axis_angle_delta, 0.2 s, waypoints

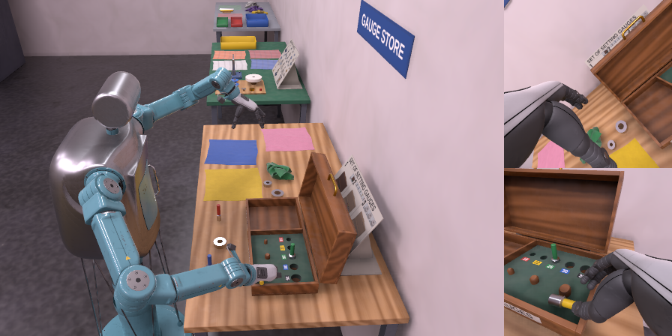R 527 -261 94, 1 60 -80, 100 -2 0, 32, tips 15 24 124, 24 71 126, 6 71 125. L 507 276 383, 0 0 -100, -100 0 0, 96, tips 15 12 123, 21 -106 124, 4 -106 125. Base. Camera 416 -1245 1143, 6 84 -53, 100 -7 0

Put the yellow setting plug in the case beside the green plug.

right position: -0.1 0.4 -0.5; gripper: 3.5; thumb: 0.0 -0.2 0.0; index: 0.0 0.1 0.0; middle: 0.0 0.1 0.0
base: 0.0 0.0 0.0
